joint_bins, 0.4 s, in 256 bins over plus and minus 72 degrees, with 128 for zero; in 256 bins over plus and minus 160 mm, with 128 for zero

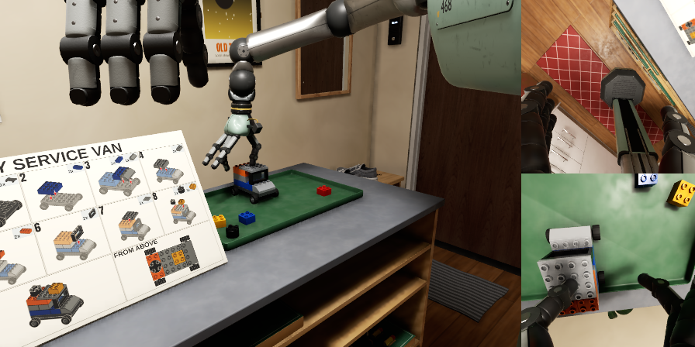R joints 79 71 -94 83 -70 -1 56, 514 -521 119, 7 5 -100, 70 71 8, 74, tips 0 -47 144, 23 103 129, 0 45 147, -23 102 129. L joints 141 44 -122 126 -74 32 -103, 435 209 394, 0 0 -100, 0 -100 0, 126, tips 0 76 145, 23 -74 147, 0 -74 147, -23 -74 147. Torso joints 882. Base. Camera 339 474 397, 11 -95 -29, -99 -10 -4

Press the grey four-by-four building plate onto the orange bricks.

131 130 130 132 123 127 130 150 128 128 128 128 128 128 128 128 128 128 128 128 129 129 128 129 128 128 128 255 128 128 128 128 128 128 128 128 128 128 128 128 128 128 128 128
